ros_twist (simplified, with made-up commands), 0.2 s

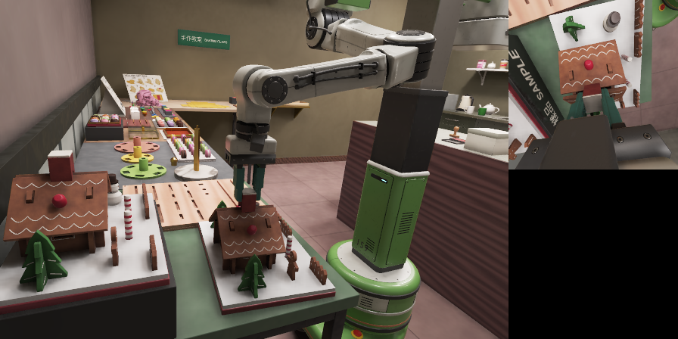R 689 318 149, 0 0 -100, -100 8 0, 30. Base. Camera 927 888 404, -38 -87 -31, -92 38 7

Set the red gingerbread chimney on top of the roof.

twist: {linear: {x: 0.000, y: 0.001, z: -0.013}, angular: {x: 0.00, y: 0.00, z: 0.00}}
gripper: {position: 0.028}
cmd_vel: {linear: {x: 0.000, y: 0.000}, angular: {z: 0.00}}
